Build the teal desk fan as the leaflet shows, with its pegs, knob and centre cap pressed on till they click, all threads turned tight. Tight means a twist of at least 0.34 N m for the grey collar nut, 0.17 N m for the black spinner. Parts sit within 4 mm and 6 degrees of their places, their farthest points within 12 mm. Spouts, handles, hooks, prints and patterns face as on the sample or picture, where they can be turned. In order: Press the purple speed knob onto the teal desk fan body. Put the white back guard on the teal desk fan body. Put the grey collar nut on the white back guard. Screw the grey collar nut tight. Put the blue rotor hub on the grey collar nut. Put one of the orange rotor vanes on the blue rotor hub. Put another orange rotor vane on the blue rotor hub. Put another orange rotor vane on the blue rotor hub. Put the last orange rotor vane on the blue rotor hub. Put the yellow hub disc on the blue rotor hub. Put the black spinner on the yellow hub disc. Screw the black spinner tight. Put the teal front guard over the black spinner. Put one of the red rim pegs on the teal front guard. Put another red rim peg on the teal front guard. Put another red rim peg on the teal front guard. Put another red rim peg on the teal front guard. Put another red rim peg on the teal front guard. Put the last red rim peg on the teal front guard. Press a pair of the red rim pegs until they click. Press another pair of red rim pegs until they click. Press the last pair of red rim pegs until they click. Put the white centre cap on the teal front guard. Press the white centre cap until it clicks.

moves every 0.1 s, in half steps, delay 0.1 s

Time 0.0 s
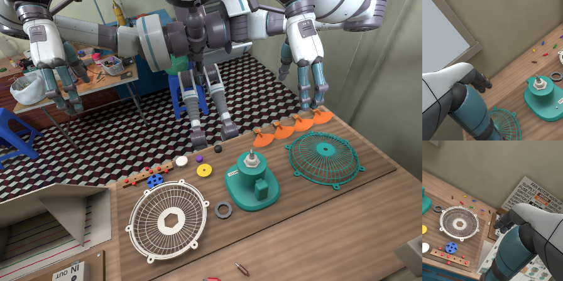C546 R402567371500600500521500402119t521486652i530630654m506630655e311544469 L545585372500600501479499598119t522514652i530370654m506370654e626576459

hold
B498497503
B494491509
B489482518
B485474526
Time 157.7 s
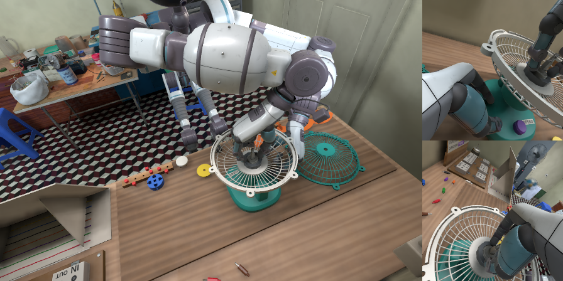C546 R512617343501600500400501491015t519532652i523582654m509554586e438549387 L528648355422560481466485593019t521469653i522414655m509446593e610626493

R504516496502532500500t505512498i501488497m500500499e525498511
R505516494502522500500t506513497i502487497e515504506
Re506504503 Li495489501
Rt506515497i502486497m500501498
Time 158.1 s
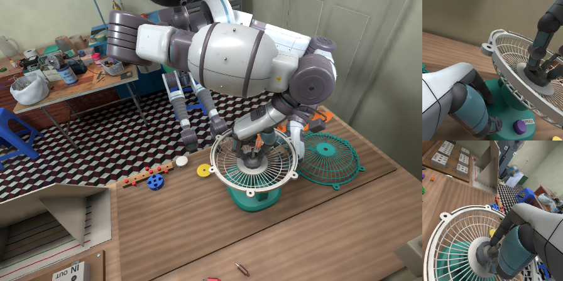C546 R512617343500600501401500513014t516533652i523581654m509554584e443548389 L528648355422560481466485593019t521469653i522414655m509446593e610626493

R503516492500500498500i502485496
Rt506516496i502484495
Rt506517496m500500499
hold
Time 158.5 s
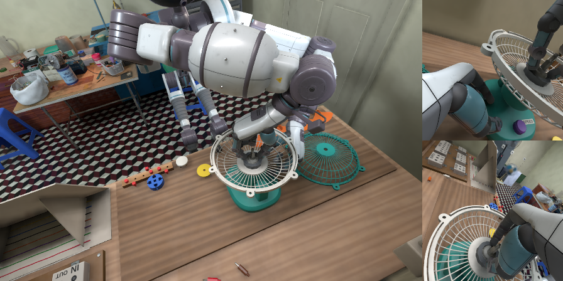C546 R512617343500600500401500514014t516533652i523580654m509555583e443548390 L528648355422560481466485593019t521469653i522414655m509446593e610627493

R505514494t506510498i501492498m500499502 Li495490502
R505512494t505495500i499507500m499501504
R505510494t505485501i498518501m499499508 Li495490501
R503508494502496498500t504482501i498520501m500500506
R501506494502482498500t502482501i498520501m500501504
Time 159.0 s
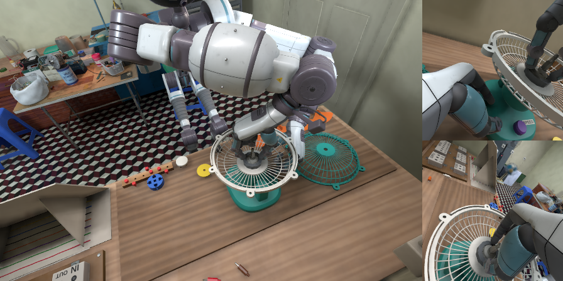C546 R512617343500600501401500514026t521526653i522590654m508554588e443548390 L528648355422560481466485593018t521469653i522416656m509446593e610626493

R501504494500464498500t501492500i500506500m500500504e480478502 Li495488500
R500502496500438498500t500499500
R500504498500420500500i501497500e451458503
R500504496500410500500i500498500 Li495487501
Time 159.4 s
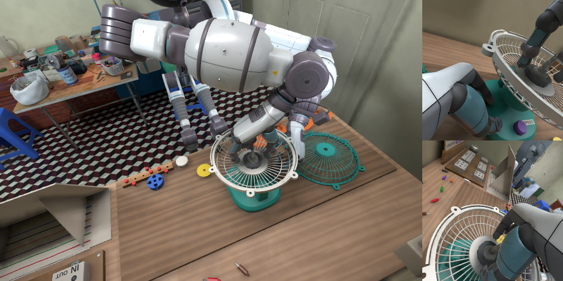C546 R512618343501600501401501483043t522514653i521601655m508554593e439544390 L528648355422560481466485593018t521469653i523415655m509446593e610626493

R501506494500410500500t500501500
R501508494500408500500t500501500e413492482
R500506496500412498500e408504478
R500506496500426498500
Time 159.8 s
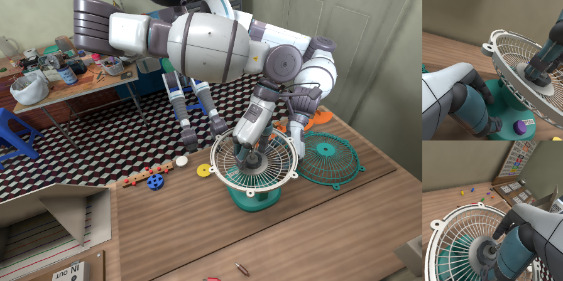C546 R512618343500600501430501429041t521516653i521600655m508554593e426539389 L528648355422560481466485593018t521469653i523415655m509446593e610626493

R501506494500446498500
R502506496500470498500
hold
hold
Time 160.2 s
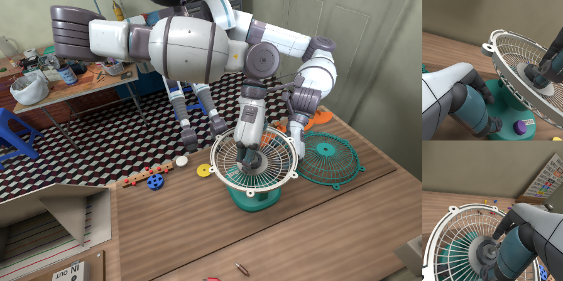C546 R512618343500600501457501410040t521516653i521600655m508554593e414540386 L528648355422560481466485593018t521469653i523415655m509446593e610626493

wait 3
R501506494
hold
hold
R502504496
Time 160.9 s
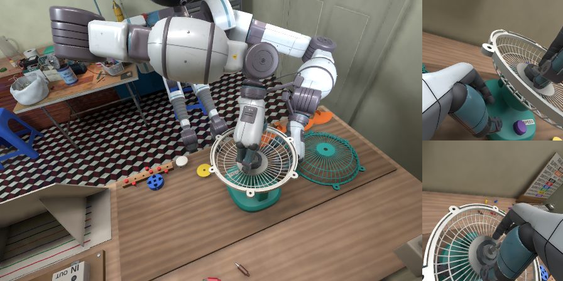C546 R512619343501600501456501410040t521516653i521600655m508554593e413540386 L528648355422560481466485593018t521469653i523415655m509446593e610626493

Li494487501
hold
R502506496t500503500i500496500
R504506498500498500500t500505500i500495500
R504508498i500495500
R504508496t500504500i500495500
R502508496500506500500t500504500i501495500
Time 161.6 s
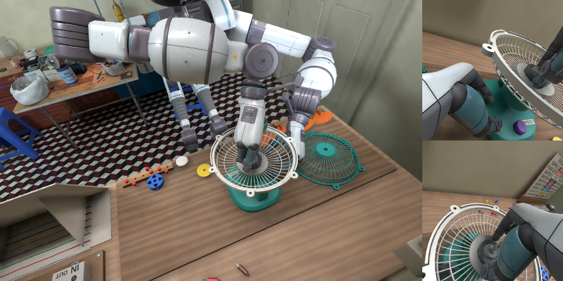C546 R512619343501600501457501410035t522520653i521596655m508554593e413540386 L528648355422560481466485593018t521469653i522415655m509446593e610626493

R502506496500514500500i501494500
R502504496500526502500t500504500i501495500
R502504496502536502500i500495499e542500507
R504504496502542500500t502515498i501486497m500500497
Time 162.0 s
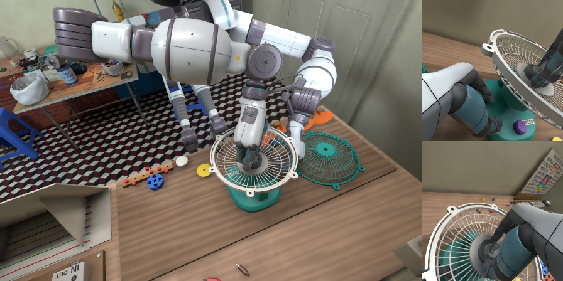C546 R512619343501600500449501414030t521522653i522591655m508554593e416541386 L528648355422560481466485593018t521469653i522415655m509446593e610626493

R502504496500544500500t504525495i503475494m500499496
R502504496500542502500t506528494i503472493
R502504496500534502500t509530493i503471492m500500496 Li494486501
R505504494500522500500t511529494m500500496e526500505
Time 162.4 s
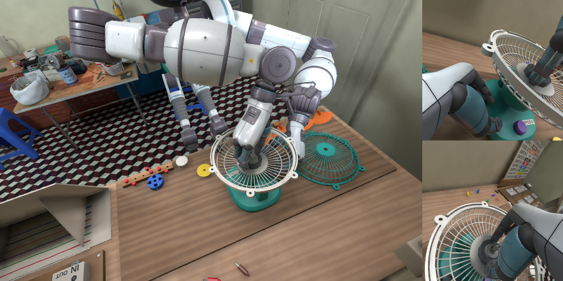C546 R512620343501600501427501432027t515524653i523590655m508554589e423542386 L528648355422560481466485593018t521469653i522415655m509446593e610626493

R505504494500512500500t513529494m500500496
Rt515529494m500500496
hold
Rt516529494i503473493m500500496
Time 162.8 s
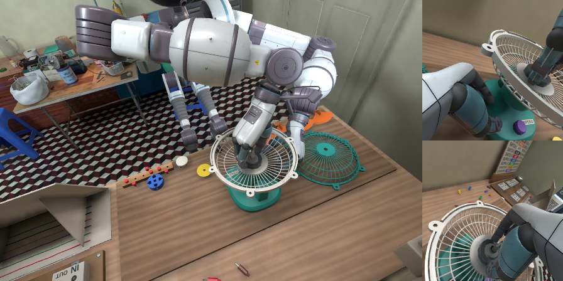C546 R512620343501600500421501439026t513525652i522589654m508554585e426542387 L528648355422560481466485593018t521469653i522415655m509446593e610626493

Li494487500
R505504494502510500500t517529493m500501497
R505504494502518500500
R505504494500528500500t518529493i504474493m500501498
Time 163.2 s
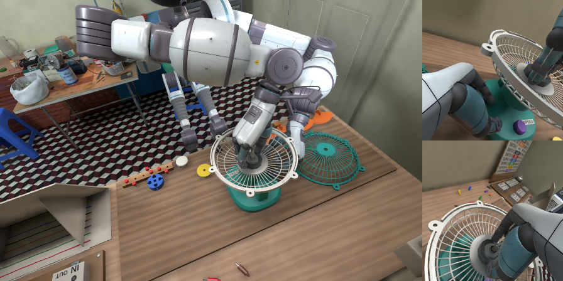C546 R512620343501600501420501440026t513525652i522589654m509554581e427542387 L528648355422560481466485593019t521469653i522414655m509446593e610626493

R505504494500534500500
R503504492500532500500
R503504492500526500500t519528493m500501499 Li495488501
R503504490500516500500
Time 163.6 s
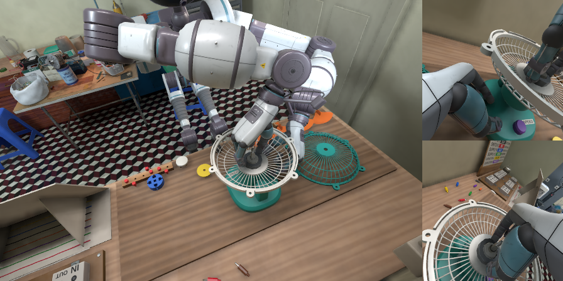C546 R512620344501600501411501454026t513525652i523589654m509555579e430544387 L528648355422560481466485593019t521469653i522414655m509446593e610626493

Rt521528493i502474493
hold
Rt522529493
Li495489501
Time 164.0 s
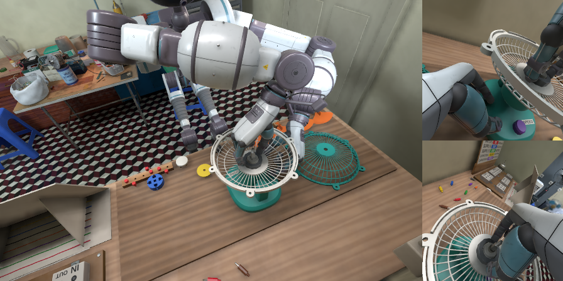C546 R512620344500600501409501459026t513525652i523589654m508556578e432545387 L528648355422560481466485593019t521469653i522414655m509446593e610626493

Rt512515498i501487497 L500520498
R503502488t499500500i501500500 L498508498
R503500488t500499500i500501500 L504496500i495490501
R503496490 L514482502e506480501
R503490494t503500500i500501500 L534466506i496494500e513472513
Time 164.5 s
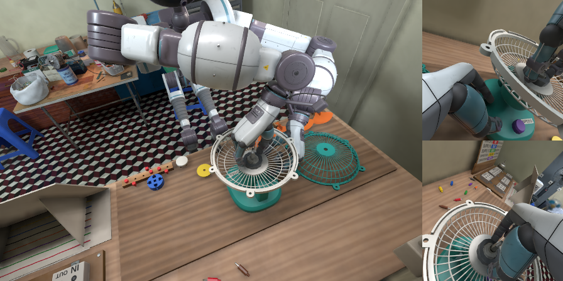C546 R512620343500600501409501460029t511523652i523590654m508556578e432545387 L528647355422560482466483593020t521469653i522410656m509446593e610626493

R500480500t502500500 L557452512i499504499e515468524
R500460502t502496500i500505500m500500501 L563454515i501510499e515474530
R500436502t504493500i499508500m500499506 L551464512i501510499e512480523
R500428500t506491501i499510500m500500507 L529480507
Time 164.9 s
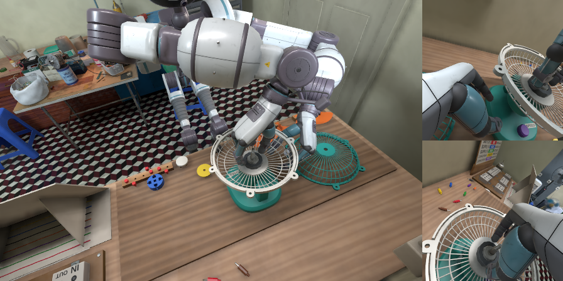C546 R512616343501600501408501461031t513522652i523592654m508556578e432543388 L537639357422561483466482592022t521469653i521408656m509446593e613620497

R500438498t506494501m500500507e502470516 L514492502
R500460498m500500507
R500482500t503500500m500499506
Rm500499506
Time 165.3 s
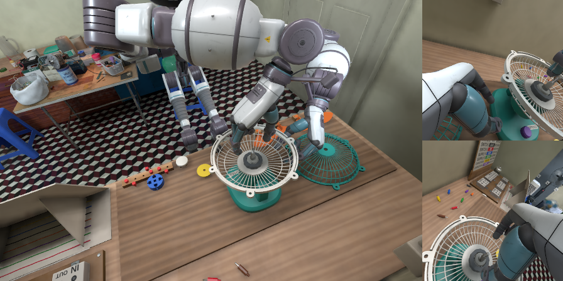C546 R512603343501600501408501461044t520514653i522601654m508555587e432537391 L541636358422560483466482592019t521469653i522414655m509446593e614619499

hold
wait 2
R500500500
R500498502
R500496504
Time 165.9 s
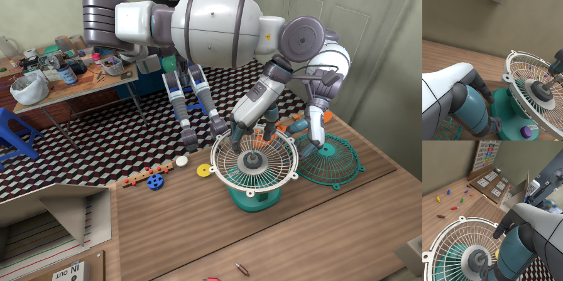C546 R512603343501600501408501461043t521514653i522601654m508554593e432537391 L541636358422560483466482592019t521469653i522414655m509446593e614619499

hold
hold
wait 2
Rt500497501i501505501m500500505
Rt500488502i504514502m499503525
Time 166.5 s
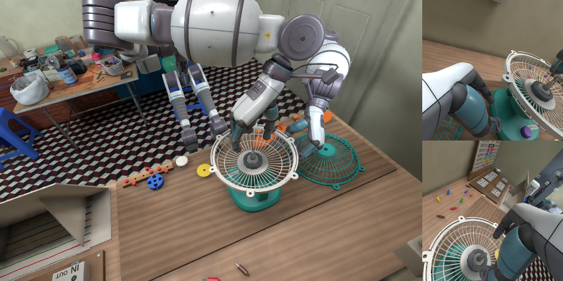C546 R512602343501600501408501461043t521514653i522601654m508554593e432537391 L541637358422560483466482592019t521469653i522414655m509446593e614619499

Rt500479501i507519501m498528551
Rt500477498i507521498m500566554
Rt500483497i508515497m501565535
Ri506509498m503549511
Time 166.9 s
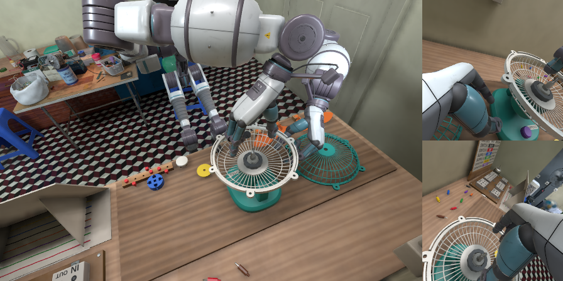C546 R512602343501600501408501461084t521495654i528621656m506579643e432537391 L541636358422560483466482592019t521469653i522414655m509446593e614619499

Rm502522500
Rm501510500
Rt500505501i500497501m500499500
R490500501500492500500t500508501i500494501m500493500 L502498502498502498500
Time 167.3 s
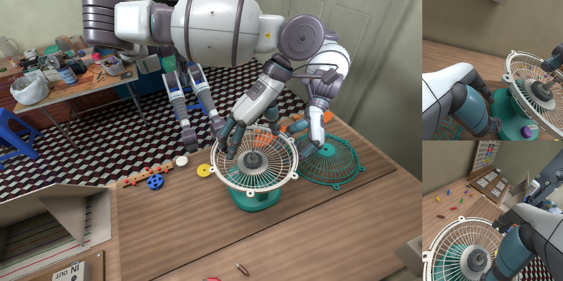C546 R512602343501600501408501461119t521486652i534630654m509629654e432537391 L541637358422560483466482592019t521469653i522414655m509446593e614619499

R473500503500478500500t500511501i500491501m500490500 L508492503498504496500
R449500504500462500500t500511500i500490500m500489500 L515484508499508490500
R431500508500446500500t500511500i500490500m500489500e384474493 L523474511498512486500
R420500509500438500500t500511500i500490500m500489500e366478495 L530466515496516479500
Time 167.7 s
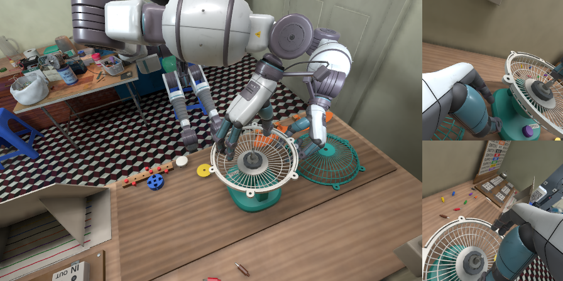C546 R508602344500600501414501448102t522497653i533620655m509619654e423535390 L543635359424563485468484593019t521469653i522414655m509446593e614618499

R418498511500434500500i500489500m500489500e355484500 L536460518495520475500
R420500511502434500500t500507500i500490500m500495500e351506498 L542456519495522471500
R420500511502434498500t500505500i500496500m500495500e344544489 L544456519495524471500
R420504509502436498500t500501500i500501500m500499500e343578483 L544456521495524471500
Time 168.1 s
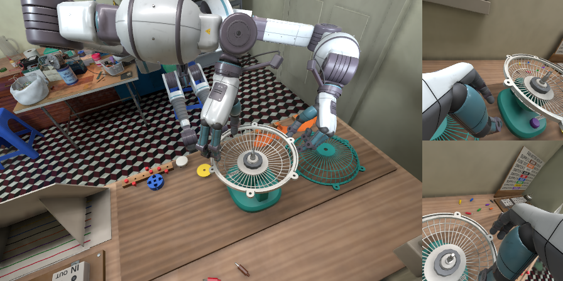C546 R492602346500600500445500416078t522508653i533607655m509607654e396532390 L550628363433574491478492597019t521469653i522414655m509446593e616613500

R421508507502436498500t500504500i500499500m500497500e347600485 L542458521493524471500
R425510508502436500500t500501500m500499500e355592500 L538460518493520473500
R427518508502436500500t500503500i500499500e362600509 L534466518494518477500
R429526508500436498500t500499500i500499500e371594522 L525474513496514485500
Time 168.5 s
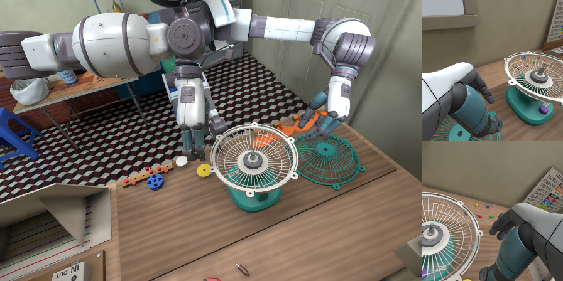C546 R476603348500600501488501401072t522512653i533605655m509604654e365548388 L559620367448585497493499600019t521469653i522414655m509446593e617607500

R431534504502436498500 L517482508497510490500
R433542505502436498500t500499500 L510492503499506494500
R437546503502434498500 L510492505499504494500
R437552503502434498500 L513488507497506492500
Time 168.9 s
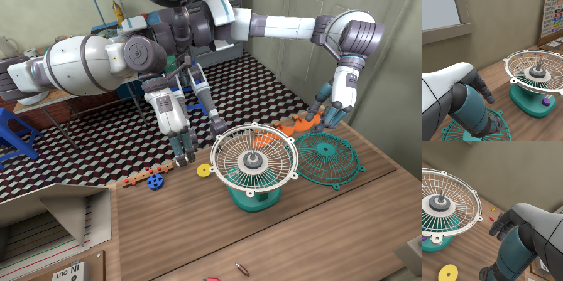C546 R463609349500600500532500405072t522512653i533605655m509604654e341565394 L564616369455589498500502600019t521469653i522414655m509446593e617605501

R439552503502436498500e416552553 L521478512495510487500
R439554503502436498500e426546552 L529470515492516483500
R439552503502436498500e436542549 L538464520488520479500
R437554501502436498500 L542460523487522476500
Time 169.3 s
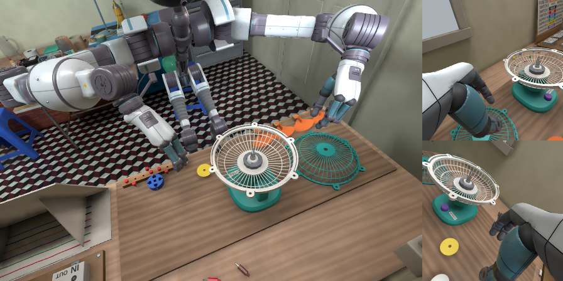C546 R450619350500600500570500429072t522512653i533605655m509604654e323576404 L568612371462593498507505600019t521469653i522414655m509446593e617603502

R439554503504436500500 L544458525485522474500
R439554501504434500500 L544458525485524474500
R441554504504434500500 L544460525485524474500
R443556502502438500500 L542462523486522478500
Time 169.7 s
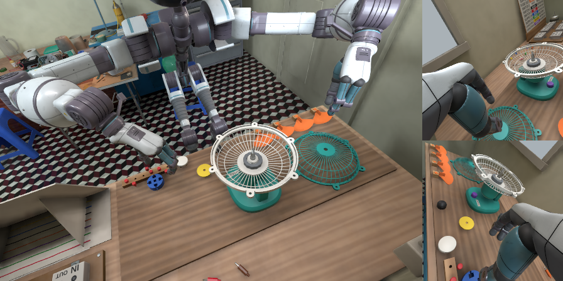C546 R438629351500600500594500467072t522512653i533605655m509604654e314584411 L577605376478597492524513596019t521469653i522414655m509446593e618600506

R447558502502444500500e496520504 L534468520488518481500
R464558502504458500500e500514498 L527476515492514485500e503488512
R482552500e505510494 L517484510495510489500
R496536500 L511490505
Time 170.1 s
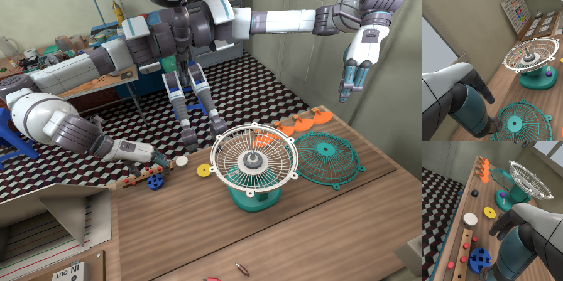C546 R428640352501600499600499504072t522512653i533605655m509604654e312589414 L584598380490598486539517591019t521469653i522414655m509446593e619598509

R500520500 L506498503498502498500
R502504500500500500500
L500500500500500500500
hold
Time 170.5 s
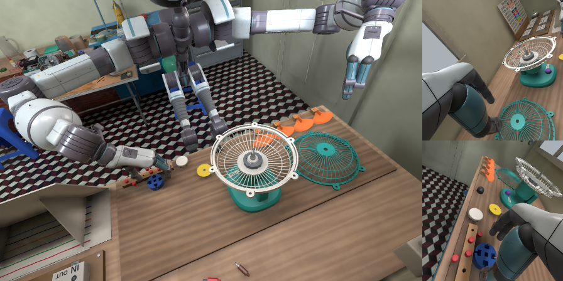C546 R427645352501600501600499507072t522512653i533605655m509604654e312590413 L586597380493598484542518589019t521469653i522414655m509446593e619598510

R500502500
R500512500
R498522500
R498530500
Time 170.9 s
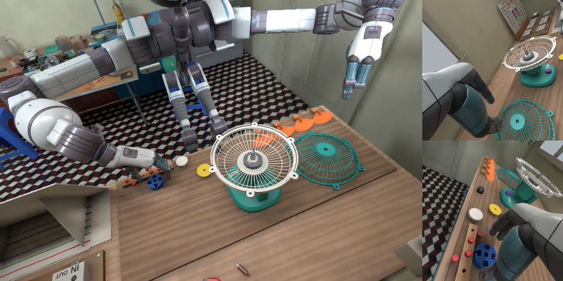C546 R427646352501600501600499507072t522512653i533605655m509604654e312590413 L586597380492598484541517589019t521469653i522414655m509446593e619598510

R498530500
R500528500
R500522500
R502512500500498500500
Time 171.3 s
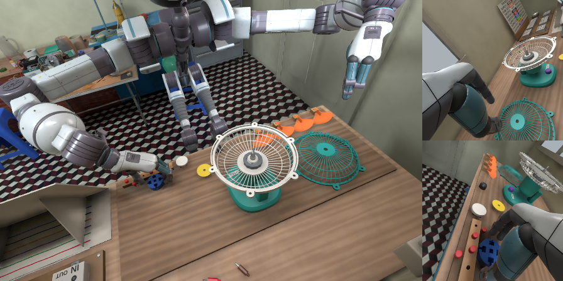C546 R427651352501600501600499507072t522512653i533605655m509604654e312592413 L586597380492598484541517589019t521469653i522414655m509446593e619598510

hold
R500500500
hold
Rt500501500
Rt500504500i500497500m500496500
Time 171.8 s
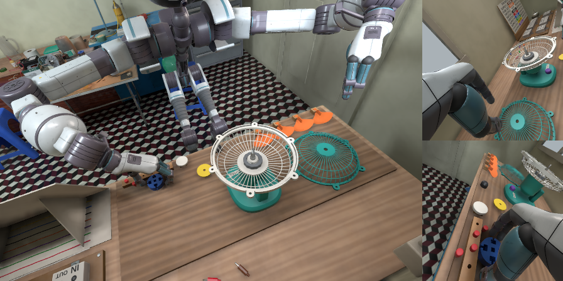C546 R427653352501600501600499508072t522512653i533605655m509604654e313592413 L586597380492598484541517589019t521469653i522414655m509446593e619598510

Rt500505500i500496500m500495500
Rt500505500i500496500m500495500
Rt500504500i500495500m500495500
Rt500504500i500495500m500495500
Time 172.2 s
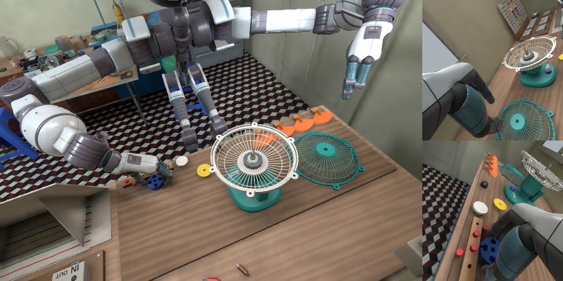C546 R427653352501600501600499508063t522516653i533601655m509599654e313592413 L586597380492598484541517589019t521469653i522414655m509446593e619598510

Rt500504500i500495500m500495500
Rt500504500i500495500m500495500
Rt500504500i500495500m500495500
Rt499499500i500495500m500499500
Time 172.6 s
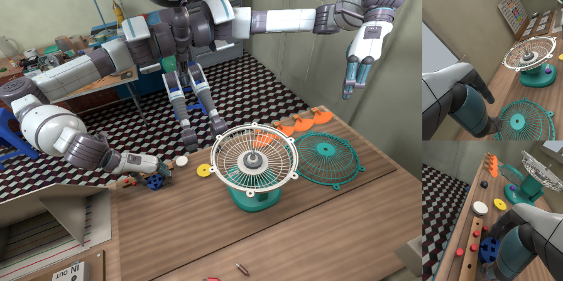C546 R427653352501600501600499508054t522520653i533595655m509594655e313592413 L586597380492598484541517589019t521469653i522414655m509446593e619598510

Ri500498500m500501500
Rt500505499m500498499
Rt501511499i500497499m500495499
Rt501514499i500495499m500494499
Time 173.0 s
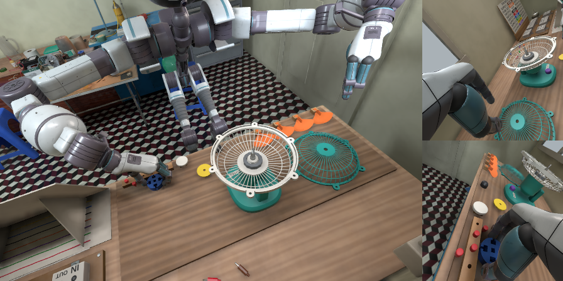C546 R427653352501600501600499508053t521520653i533593655m509593654e313592413 L586597380492598484541517589019t521469653i522414655m509446593e619598510

Rt501512499
R500496500t501512499i499493499m500493499
R500488500
R500480500
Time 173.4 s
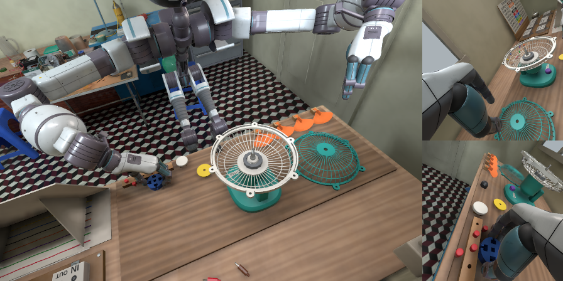C546 R427653352501600501600499508051t522521653i534592655m509593655e313592413 L586597380492598484541517589019t521469653i522414655m509446593e619598510

R500474500
R500472500
R500472500
R500478500e500488500
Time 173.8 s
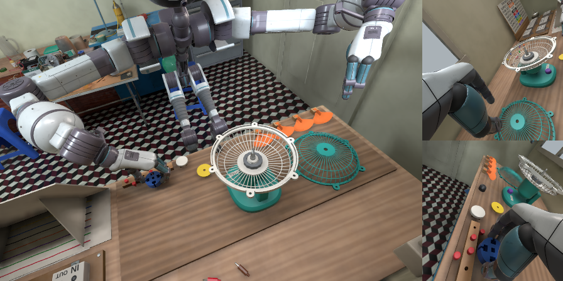C546 R427648352501600501600499508051t522521653i534592655m509592655e313591413 L586597380492598484541517589019t521469653i522414655m509446593e619598510

hold
hold
hold
hold
R514488498
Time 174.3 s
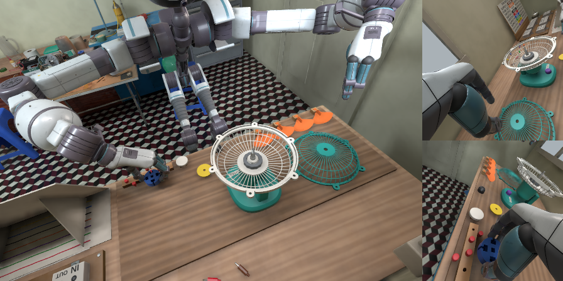C546 R427646352501600501600499508051t522521653i534592655m509592655e313590413 L586597380492598484541517589019t521469653i522414655m509446593e619598510

R530474497
R555452494
R571440494
R581430493e556470450
